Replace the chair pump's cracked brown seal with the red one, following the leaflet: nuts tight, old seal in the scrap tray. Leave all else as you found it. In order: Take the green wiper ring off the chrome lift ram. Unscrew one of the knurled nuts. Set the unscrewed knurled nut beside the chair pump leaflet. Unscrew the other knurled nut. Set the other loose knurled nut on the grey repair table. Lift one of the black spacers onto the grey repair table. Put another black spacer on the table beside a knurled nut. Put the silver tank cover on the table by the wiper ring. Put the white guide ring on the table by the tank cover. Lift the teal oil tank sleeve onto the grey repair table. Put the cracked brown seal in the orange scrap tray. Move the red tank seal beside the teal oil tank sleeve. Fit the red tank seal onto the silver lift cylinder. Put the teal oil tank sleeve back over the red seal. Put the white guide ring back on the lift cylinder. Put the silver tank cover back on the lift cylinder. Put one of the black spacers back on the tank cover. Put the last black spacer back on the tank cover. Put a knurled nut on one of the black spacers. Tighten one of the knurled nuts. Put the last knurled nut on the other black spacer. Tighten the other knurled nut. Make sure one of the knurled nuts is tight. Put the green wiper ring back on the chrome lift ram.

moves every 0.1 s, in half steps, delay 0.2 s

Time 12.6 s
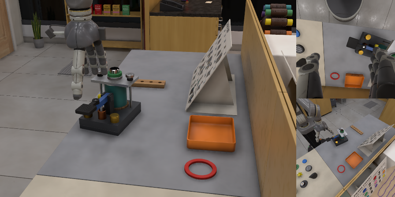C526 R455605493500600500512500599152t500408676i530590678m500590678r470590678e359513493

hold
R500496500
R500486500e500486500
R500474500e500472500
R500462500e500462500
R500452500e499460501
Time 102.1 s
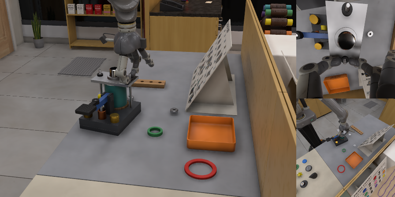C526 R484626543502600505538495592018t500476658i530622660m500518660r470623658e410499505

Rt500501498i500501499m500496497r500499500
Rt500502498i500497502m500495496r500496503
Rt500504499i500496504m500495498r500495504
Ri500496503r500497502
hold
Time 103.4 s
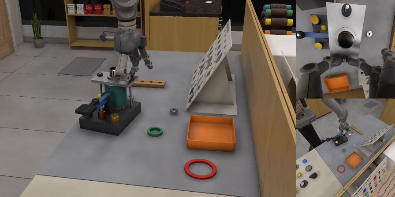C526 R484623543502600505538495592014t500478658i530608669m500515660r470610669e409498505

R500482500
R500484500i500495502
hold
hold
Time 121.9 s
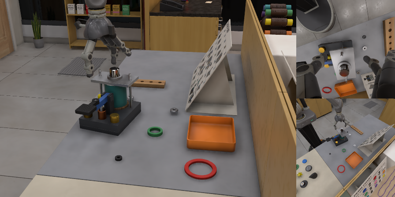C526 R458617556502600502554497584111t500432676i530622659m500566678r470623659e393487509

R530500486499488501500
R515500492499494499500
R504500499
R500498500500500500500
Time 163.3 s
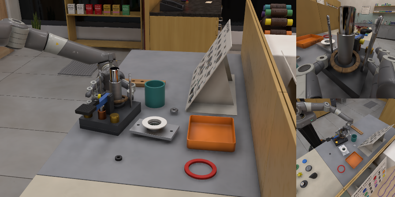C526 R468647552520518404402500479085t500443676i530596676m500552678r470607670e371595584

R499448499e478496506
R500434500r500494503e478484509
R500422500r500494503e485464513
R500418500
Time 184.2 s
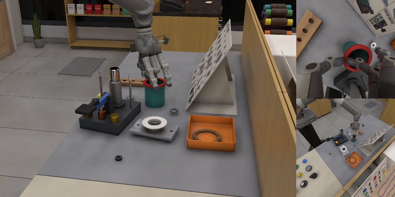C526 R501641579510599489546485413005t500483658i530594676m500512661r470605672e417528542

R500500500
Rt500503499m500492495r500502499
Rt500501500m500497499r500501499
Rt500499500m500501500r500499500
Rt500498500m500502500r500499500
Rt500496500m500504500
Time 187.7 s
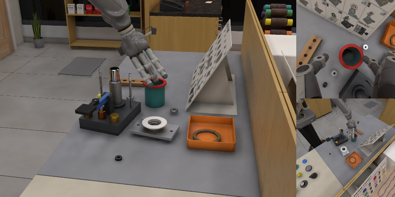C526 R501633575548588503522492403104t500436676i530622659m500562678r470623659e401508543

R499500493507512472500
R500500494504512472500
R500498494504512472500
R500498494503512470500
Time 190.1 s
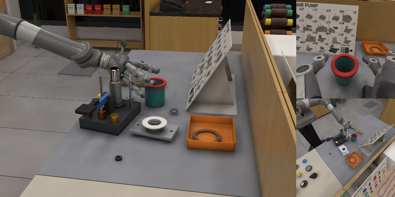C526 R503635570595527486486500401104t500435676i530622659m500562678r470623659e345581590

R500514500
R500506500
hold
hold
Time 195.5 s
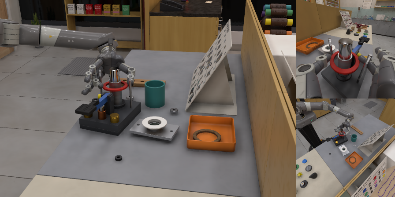C526 R468635550519526406402500480084t500443676i530595676m500550678r470608670e363594586

R500542500e514504495
R499530499e510506496
R499522499e507500499
hold
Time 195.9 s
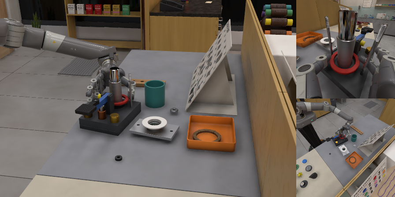C526 R468647550519527406402500480084t500443676i530595676m500550678r470608670e368595584

R500502500
hold
hold
Rt500505500m500492500
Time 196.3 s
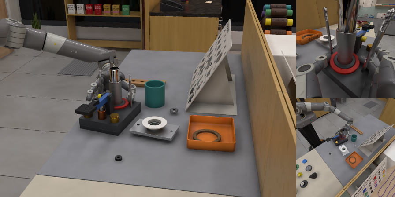C526 R468650550520527406402500480084t500443676i530595676m500550678r470608670e368595584

Rt500501500m500499500
Rt500499500m500501500
Rt500497500m500502500
Rt500496500m500503500
Rt500490500i500508496m500512500r500505497
Rt500486500i500517491m500517500r500511492
Rt500489500i500517490
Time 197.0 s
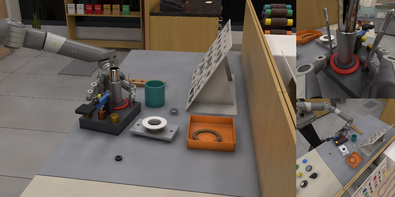C526 R468650550520527406402500480089t500440676i530595676m500553678r470608670e368595584

Rt500495500i500516489r500506495
Ri500512491r500505495
R500494500i500510492r500505496
R500480500i500506495r500505496
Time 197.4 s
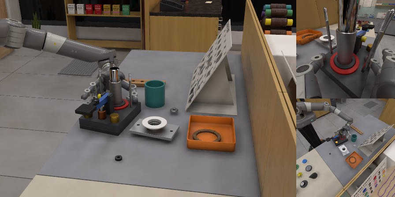C526 R468650550520527406402500480118t500428676i530613666m500569678r470617664e368595584

R499462499i500504497r500505496e483498505
R499444499r500505495e477508504
R500430500r500505496e478498506
R500422500i500501499r500504496
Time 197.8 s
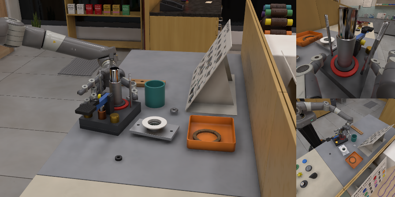C526 R468646550520527406402500480118t500428676i530624658m500569678r470620661e367594585

R500418500
R500420500r500505496
R500432500r500503497
R500446500r500503497
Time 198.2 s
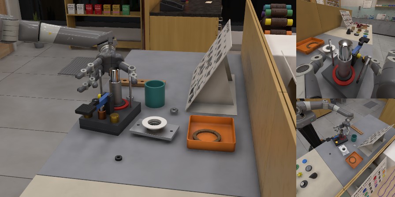C526 R468629550520528406402499479118t500428676i530623659m500569678r470621660e362589587

R500466500r500501499
R500486497
hold
hold
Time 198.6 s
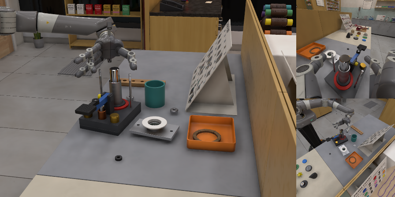C526 R468617550520528406402499479118t500428676i530623659m500569678r470625657e361583589

R500500500
hold
hold
R501488501507496502500t500504499m500496500
R503476503514490504500t500505499m500495500
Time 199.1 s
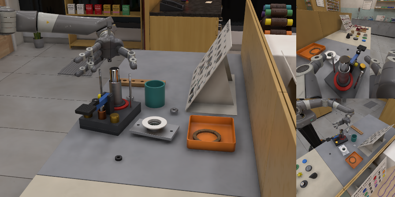C526 R468616550520527406402500480118t500428676i530623659m500569678r470625657e361583589

R504466504521486505500m500495500
R505464506525482507500m500495500
R510464508526480508500t500502500m500495500
R510464508526480508500t500502500
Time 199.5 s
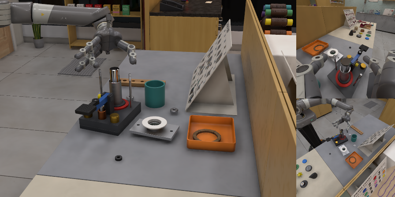C526 R469611551526539412404499472108t500433676i530623659m500565678r470625657e357576590

R511468506526480511500t500503500
R511472506526482511500t500501500m500497500
R511474506526482511500t500504500i500499500m500492500r500497503
R512478508526480514500t500501500i500502498m500498500r500499500
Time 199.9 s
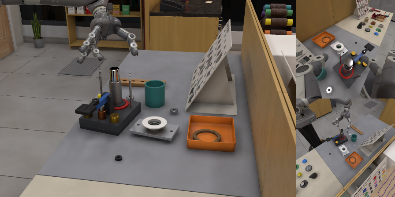C526 R472604553534558426410499457102t500435676i530623659m500561678r470625657e351558590

R514482506526480514500t500502500i500504496m500503500
R515484505525482515500i500503497r500501498
R517488507523482517500i500505496r500503497
R517492507523482517500r500503497
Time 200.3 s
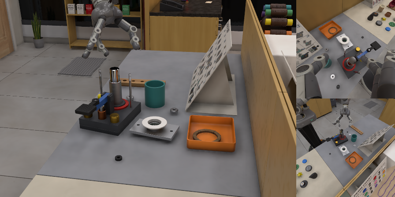C526 R475600555537575444417499444099t500436676i530621660m500559678r470620661e351540586

R517496507525482518500
R518498505525482518500i500503497r500503497
R519500507523482520500r500503497
R521504508522482521500r500503497
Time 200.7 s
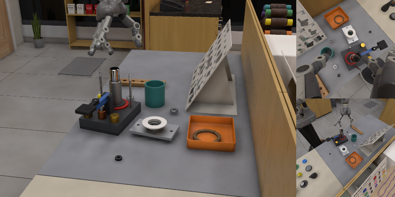C526 R478599557532586461425499434100t500437676i530623658m500560678r470618662e358523578

R521508508522484521500i500503497
R521510508522484521500r500505496
R521512508521484524500
R522514507520484525500r500506495
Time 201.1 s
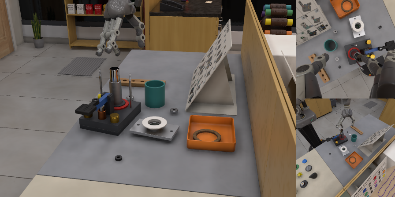C526 R483601560520596482435499424100t500437676i530622659m500560678r470616665e371513568

R521514505519484524500r500505496
R515514505516482521500r500504496
R508508503509454513500
R503502500504424504500
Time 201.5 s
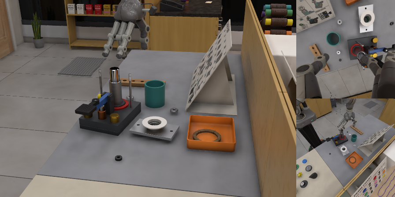C526 R487604562504600497446499416100t500437676i530622659m500560678r470622659e387512559

R500498500503414500500
R499500499500412500500
R500500500500410500500
R500500500500410500500
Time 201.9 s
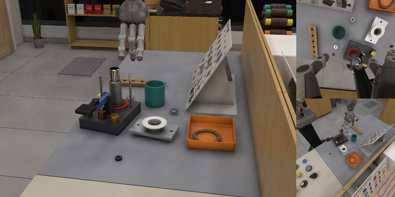C526 R488605562500600500500500400100t500437676i530622659m500560678r470624657e393509551

R499498499500412500500
R499498499500412500500
R500500500501412501500e508490476
R500500500501412501500
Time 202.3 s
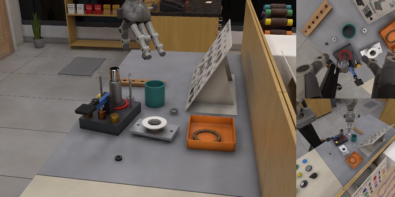C526 R488605562500600500565499424100t500437676i530622659m500560678r470624657e395505545

R500500500500410500500
R500500497500410500500
R500498497500412500500
R500500500500412500500
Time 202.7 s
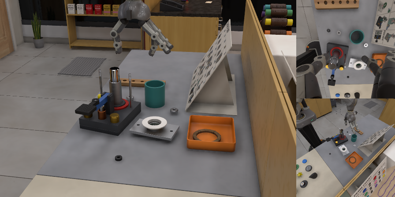C526 R488605562500600500599500484100t500437676i530622659m500560678r470624657e398502539

R500500500500412500500
R500500500500412500500
R500498500500410500500
R500500500500410500500e507498483
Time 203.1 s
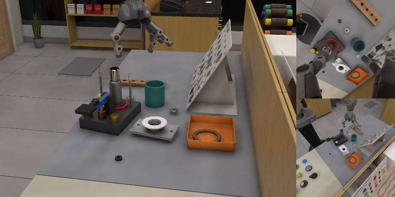C526 R488605562500600500586500551100t500437676i530622659m500560678r470624657e400500533

R500500500500412500500
R503502500500416500500
R522508510500438500500
R543518521500462500500
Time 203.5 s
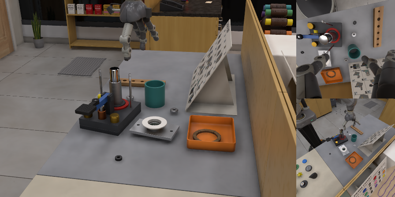C526 R488605562500600500533500594100t500437676i530622659m500560678r470624657e402500528

R554528527500472500500
R554532527500472500500
R546540524503470500500
R537552518501470499500
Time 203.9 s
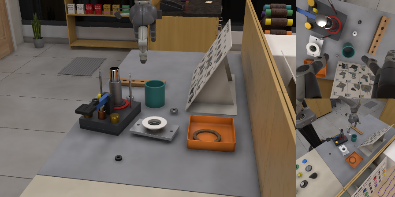C526 R497609567500600500501500600100t500437676i530622659m500560678r470624657e410507528

R525560513501470499500
R514562506501470499500
R506556500501474499500
R503546500501480499500
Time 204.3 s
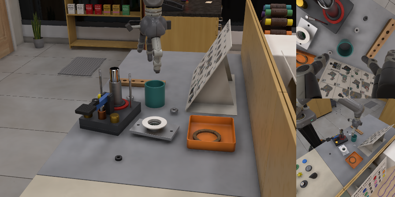C526 R504620570499600501480499598100t500437676i530622659m500560678r470624657e419520530

R499534501501484499500
R499526501501488499500
R501512499
R500504497
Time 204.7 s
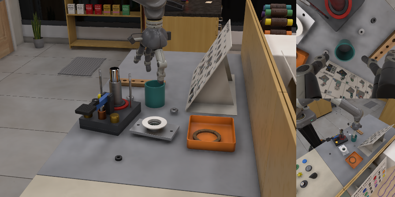C526 R505631571499600501462499593100t500437676i530622659m500560678r470624657e422525530

hold
hold
R500498500
hold
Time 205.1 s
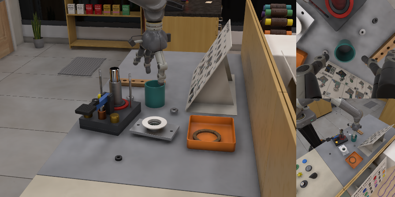C526 R505632571500600501461498592100t500437676i530622659m500560678r470624657e423526530

hold
R500520500
R500540500
R501548501
R500542500
R499532499
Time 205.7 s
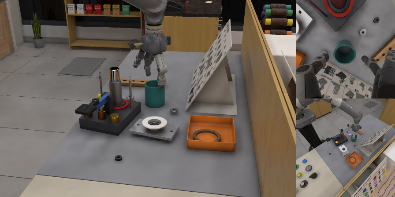C526 R505636571500600501461499592100t500437676i530622659m500560678r470624657e424528530

R499522499
R500510500500498500500
hold
hold
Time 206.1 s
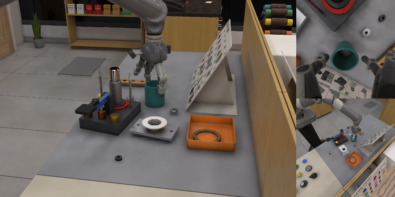C526 R505644571499600501462499592100t500437676i530622659m500560678r470624657e425532531

Rt500504500i500503497m500496500
Rt500512500m500488500
Rm500488500
Rt500509500i500503497m500495500
Rt500499500m500496500
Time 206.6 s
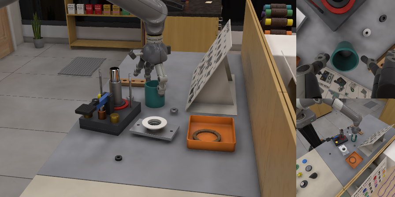C526 R505644571499600501461499592092t500441676i530622660m500556678r470624657e425532531

Ri500502498m500493500r500499501
Rt500505500i500499500m500483498r500494505
Rt500518498i500496503m500469493r500493506
R500498500t500521498i500494505m500470492r500492506
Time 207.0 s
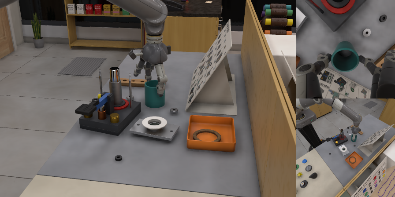C526 R505644571499600501461499592079t500446676i530621660m500548678r470624657e425532531

R500486500t500522497i500495504m500471490r500492506
R499470499i500496502r500492506
R496448496i500497502r500492505
R490430492t500520498i500497502m500472492r500492505
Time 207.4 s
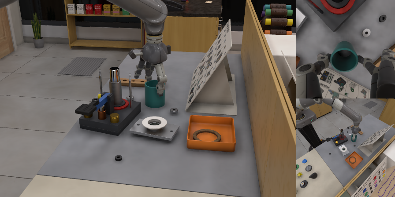C526 R505644571499600501461499592074t500446676i530612667m500543677r470615664e425532531

R482418489t500519498i500494504m500474493r500492505e471442491
R472412484t500518498i500496503m500475493r500492505e464434490
R468408483t500517499i500498501m500476494r500492504e463434485
R468408480m500477494r500493503e460438482
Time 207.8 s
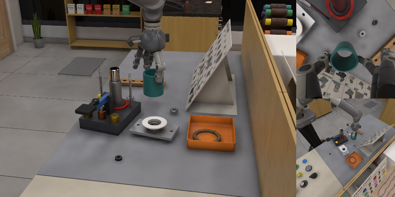C526 R504632570500600501461499592074t500447676i530609670m500543676r470607670e421522529

R467410478t500516498i500501499r500495502
R463414477i500498501r500497502
R453422472i500497502r500498501
R444434465
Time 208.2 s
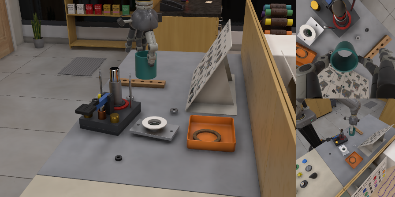C526 R496610565500600502461498592074t500446676i530605672m500544676r470597675e411507525

R433454458
R427472455t500515499i500500499m500478495
R434486460
R445494466t500514499i500499500m500479495
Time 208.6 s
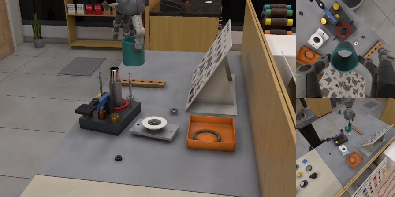C526 R484596558500600502461498592074t500447676i530603673m500544676r470595676e399493518

R457498474i500495502
R470498481t500515499i500494503
R483498491i500495502
Ri500496502
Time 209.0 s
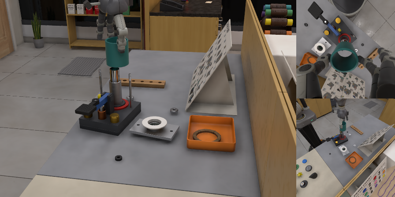C526 R471595550500600502461498592074t500447676i530601674m500544676r470595676e388485512

hold
hold
Rt500517498m500477494
Rt500520497m500473493
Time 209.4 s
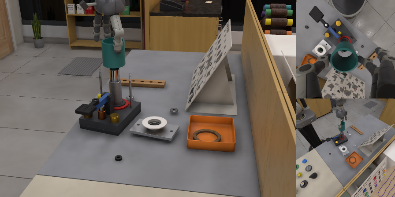C526 R469595549499600501461498592074t500446676i530595676m500544676r470595676e387484512

Rt500521497m500472493
hold
R499500499
R499518499500502500500
R500540497
R500566497
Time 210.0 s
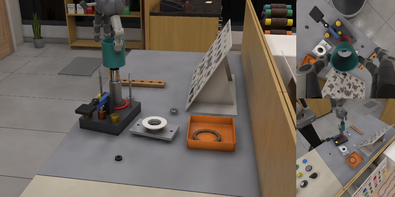C526 R469595549499600501461498592074t500447676i530594677m500544676r470595676e387484512

R499582499
R499582501
R499578501e530524519
R500570500501498499500e527522518
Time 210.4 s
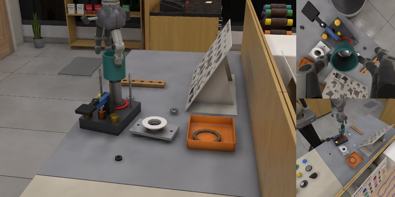C526 R469609548499600501462499592074t500447676i530594677m500544676r470595676e393488513

R499560499
R499548499
R499538499
R499528499
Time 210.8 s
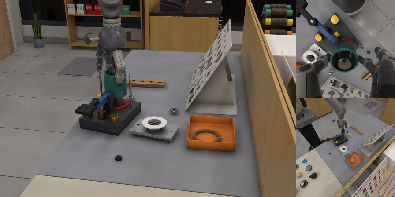C526 R469623549499600501461498592074t500447676i530594677m500544676r470595676e399493517

R500518500
hold
hold
R499498499
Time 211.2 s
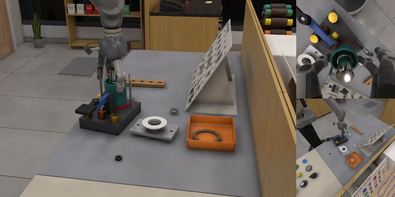C526 R469632549499600502461498592074t500447676i530594677m500544676r470595676e403496518

hold
R499500499t500516498m500479495
Rt500505500m500493499
Rt500499500m500501501
Rt500498500m500502502
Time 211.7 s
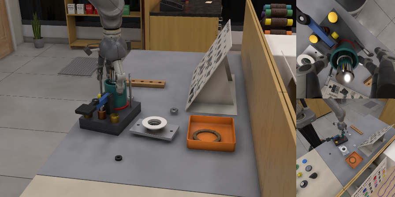C526 R469633549499600502461498592074t500447676i530594677m500544676r470595676e403496518

Rt500496501m500502502
Rt500496501m500503501
R500500500t500488501i500515492m500514501r500514493
Rt500489500i500517491m500514500r500520489
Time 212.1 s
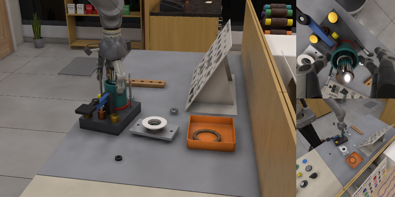C526 R469633549499600502461498592081t500444676i530594677m500548678r470595676e403496518

Ri500517490r500522486
Rt500497499i500515489r500515489
Rt500501499i500513490m500502500r500510492
Ri500510492r500506495
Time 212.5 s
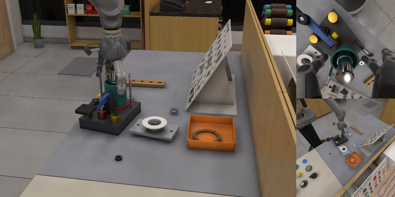C526 R469633549499600502461498592104t500433677i530612667m500561678r470616664e403496518

Rr500504497
hold
R500496500i500501499r500501499
R500484500
R501468499
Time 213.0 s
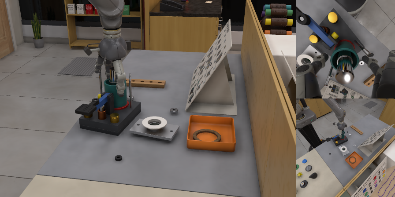C526 R469633549499600502461498592104t500435676i530624658m500562678r470625657e403496518

R508448500500504500500r500503497
R521438503500510500500
R551456503499520501500
R579484501499528501500
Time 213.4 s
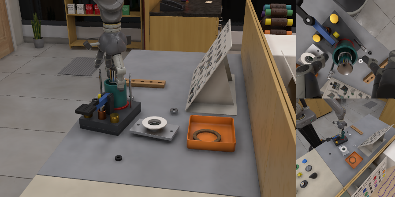C526 R470626549500600502462498592104t500435676i530625657m500562678r470622660e400494517

R591506491500532500500
R584516473500534500500
R566524451501532499500
R550534433501532499500
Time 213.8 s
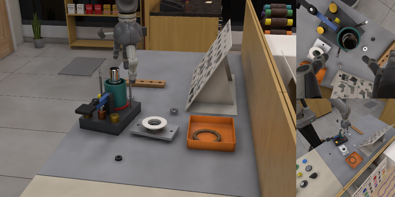C526 R485620548499600501481499598104t500435676i530625657m500562678r470622659e406499518

R538540423501532499500
R530540419501532499500e523522484
R525538421499532499500e522522483
R524538425499530499500e524522479
